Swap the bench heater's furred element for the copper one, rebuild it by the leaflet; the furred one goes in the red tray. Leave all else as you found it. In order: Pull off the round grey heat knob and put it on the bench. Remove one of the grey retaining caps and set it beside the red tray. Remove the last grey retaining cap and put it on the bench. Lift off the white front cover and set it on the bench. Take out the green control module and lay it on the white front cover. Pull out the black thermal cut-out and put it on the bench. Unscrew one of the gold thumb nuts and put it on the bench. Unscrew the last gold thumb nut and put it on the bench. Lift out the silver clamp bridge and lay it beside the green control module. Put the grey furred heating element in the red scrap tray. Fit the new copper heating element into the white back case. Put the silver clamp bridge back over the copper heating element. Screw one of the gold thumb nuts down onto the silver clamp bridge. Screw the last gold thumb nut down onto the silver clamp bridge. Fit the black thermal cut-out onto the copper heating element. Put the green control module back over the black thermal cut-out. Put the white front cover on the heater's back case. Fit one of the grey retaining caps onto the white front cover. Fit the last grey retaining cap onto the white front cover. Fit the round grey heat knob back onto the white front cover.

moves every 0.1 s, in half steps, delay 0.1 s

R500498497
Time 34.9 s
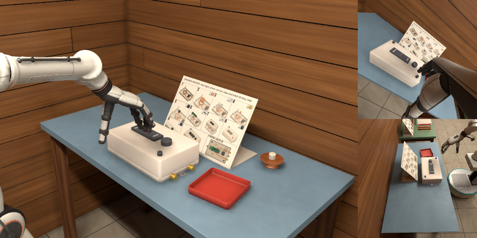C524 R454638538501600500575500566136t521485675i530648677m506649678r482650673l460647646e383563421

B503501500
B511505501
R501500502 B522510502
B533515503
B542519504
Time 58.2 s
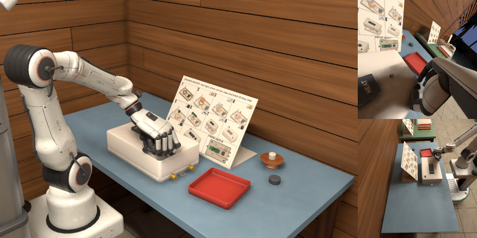C524 R485670553506600497593493464016t524540655i524593656m509562606r486557594l470556584e407565478

Rt500505500i500496500
Ri500496500
Ri500495500
Rt500497500i500495500
hold
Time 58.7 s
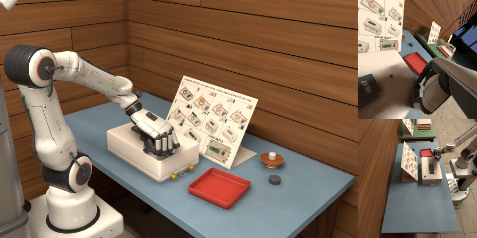C524 R485670553506600497593493464009t524544655i525587656m509561605r486557594l470556584e407565478

Ri500495500
Ri500495500
Ri500495500
Rt500503500i500499500
R498502499t501511497i501492496m500500498r500500498l500500498
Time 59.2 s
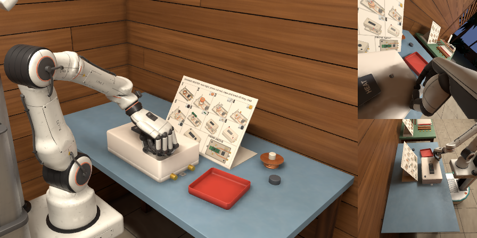C524 R485670553506600497593493464009t524542655i525583657m509561605r486557594l470556584e407565478

Rt503521491i504483489m500500495r500500496l501500496
Rt504528486i506474483r500500496
Rt504528486i506474483m500500495r500500496l501501496
Rt504528486i505473483m500500495r500500496l501501496
Rr500500496
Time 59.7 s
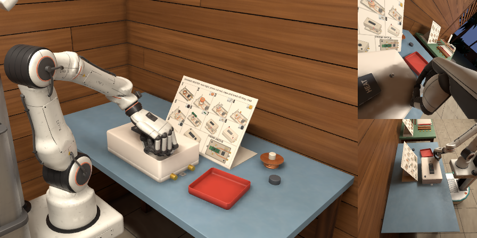C524 R485671553506600497593493464003t524547654i526581656m509562598r486557588l470556579e407565478

Rt504528485m500500496r500501496l500501497
Rm500500496r500501496l500501497
hold
Rm500500496r499501496l500501497
hold
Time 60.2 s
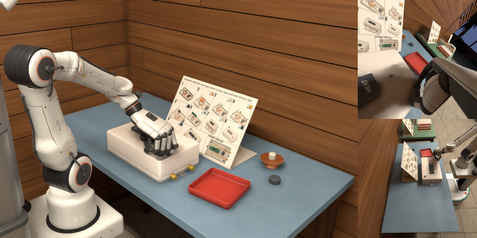C524 R485671553506600497593494464003t524547654i526581656m509562592r486558582l470558574e407565478

Rm500501497r499502498l500501498
hold
R501498498m500502499r500502499l500501499
R501492498
R501486498
R500482500
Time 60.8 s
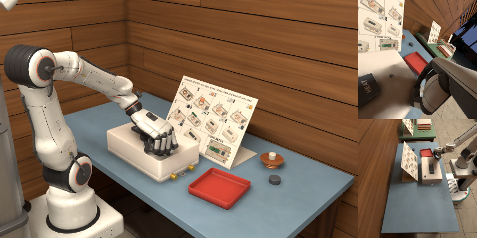C524 R485669553506600497593493464004t524547654i526581656m509564589r486560580l469560572e407565478

R500484500
R500486500
R501486498
R500486500
R500486500
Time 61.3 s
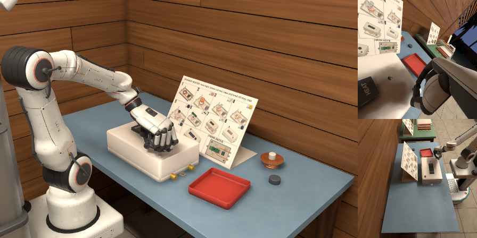C524 R485665553506600497593493464004t524547654i526581656m509564589r486560580l469560572e406565476

R500482500
R504478495
R508474486
R516478469500510500500
R528492446503534502500
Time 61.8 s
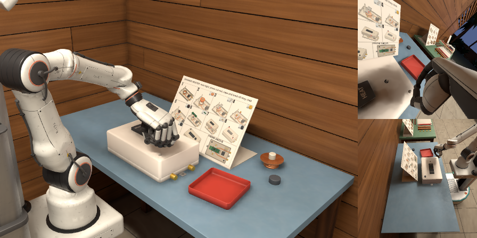C524 R487660549506600497592493461004t524547654i526581656m509564589r486560580l469560572e403566473

R539508429504554505500
R544516418504564505500
R546526412502564504500
R543544417500550503500
R538564426497536500500
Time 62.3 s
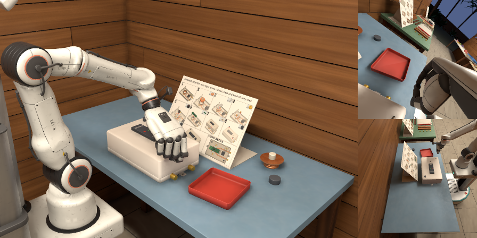C524 R498666528500600501560501420004t524547654i526581656m509564589r486560580l469560572e404564485

R528580443492530497500
R519584462489526492500
R513578472489522492500
R509566479491516496500
R504550488
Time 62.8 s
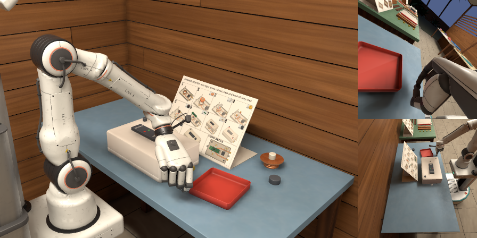C524 R504687517503600494540494409004t524547654i526581656m509564589r486560580l469560572e419563499

R502534494
R501516496
hold
hold
hold
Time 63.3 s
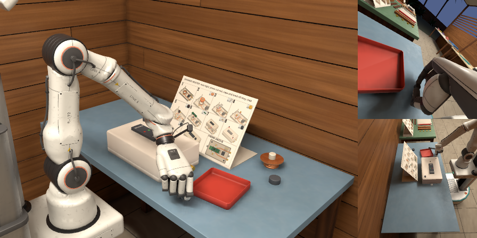C524 R504691516503600494540493409004t524547654i526581656m509564589r486560580l469560572e422563501

hold
R498502499
R497506500
R500510500
R500510500
R500510500
R500510500
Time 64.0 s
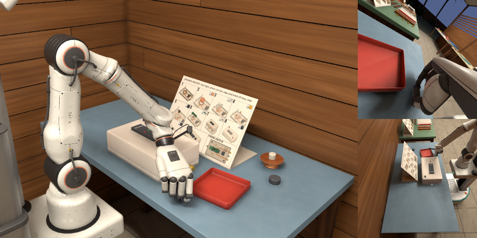C524 R504693516503600493540493409004t524547654i526581656m509564589r486560580l469560572e424563502

R500510500
R498510499
R500510497
R500500500
hold
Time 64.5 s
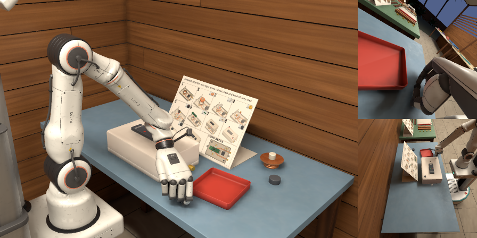C524 R504696516503600494540493409004t524547654i526581656m509564589r486560580l469560572e425563503

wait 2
R500500497
hold
Ri505474484r499501499
Rt502514494i503487494r500501500
Rt500499500i500499500r500499500
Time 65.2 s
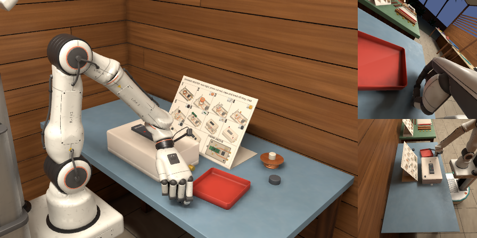C524 R504696516503600494540493409004t524548654i527581656m509564589r486561579l469560572e425563503

Ri499501500r500499500
Rt500498500i499501499
R500500500t500498500i499501499
Rt500497500i499502500
Rt500491502i499510500m500499506r500499502l500499502
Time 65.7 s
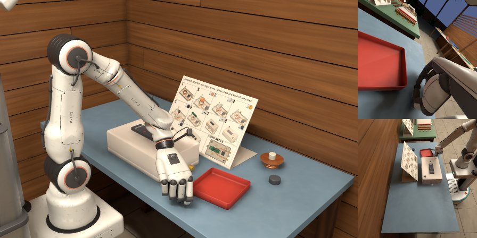C524 R504696516503600494540493409009t524544654i525584656m509564589r486560580l469560572e425563503

Ri498511500m500498510r500498508l501497508
Rt500492501i499507500m500497511r500498507l501498505
Rt500494500i500501500m500500508l501498508
Rm499500506r500500503l501499506
R498500499r500500503
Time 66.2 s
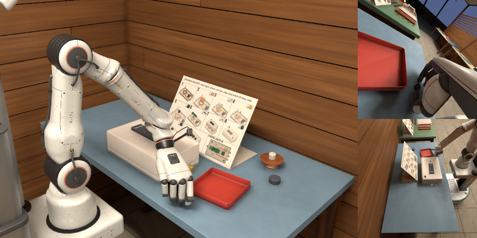C524 R504695516503600494540493409020t524536654i524593656m509562603r486557588l469556582e425563503

R498498499r500500503
R500496500t501499501r500500503l500500501
R500496500t501501501m500501501r500500503
Rt500504500r500500503
Rt500506500
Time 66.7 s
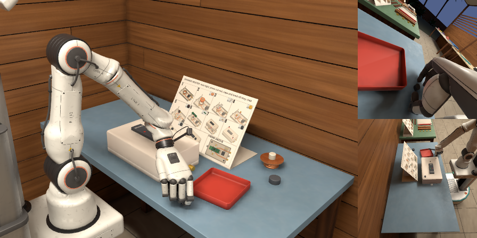C524 R504695516503600494540493409021t525536655i524593657m508562605r486557593l469556584e424563503

hold
hold
R500482500
R500456500
R498426506503498500500
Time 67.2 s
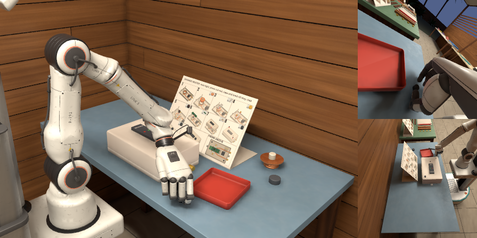C524 R504690516503600494540493409016t525540655i524593657m508562605r486557594l469556584e421563500

R494404518503494502500
R487394540505490504500
R480398563509484504500
R472424584508478506500
R466452605504476505500
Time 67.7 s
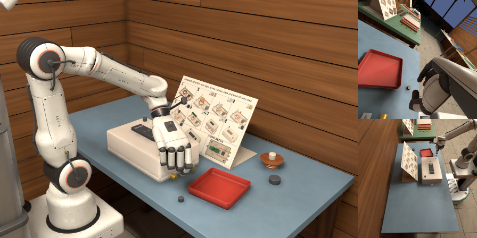C524 R499665530502600500551499414016t525540655i524593657m508562605r486557594l469556584e409563489

R462476619500472503500
R460492623500466500500
R459498620500464500500
R458500621502464501500
R457500623503466500500
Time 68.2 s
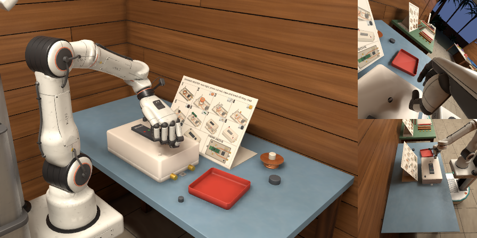C524 R488661563503600497574496433016t525540655i524593657m508562605r486557594l469556584e416562496

R458500621503466500500
R458500621503466500500
R459500620503466500500
R458500621503466500500
R458500621502466501500
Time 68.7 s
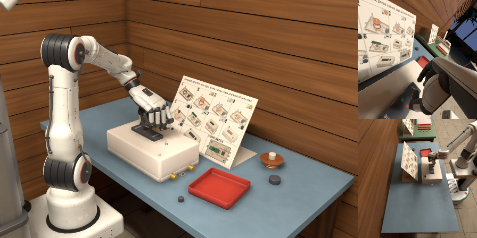C524 R477661596506600497591494459016t525540655i524593657m508562605r486557594l469556584e420564512

R459500620502468501500
R461500614503468500500
R465502599503470500500
R470506583503472500500
R478512561503480500500
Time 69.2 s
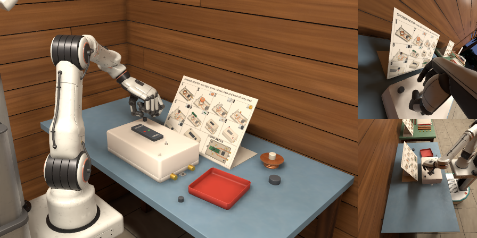C524 R467662625507600497599493485016t525540655i524593657m508562605r486557594l469556584e419569528

R489518537
R494516521
R497508508504498501500
hold
hold
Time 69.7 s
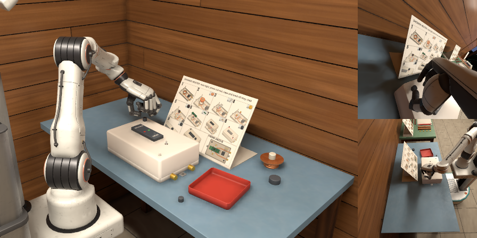C524 R465665631507600499599493489016t525540655i524593657m508562605r486557594l469556584e419570532

hold
hold
R501498496
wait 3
R501500496
R501502496
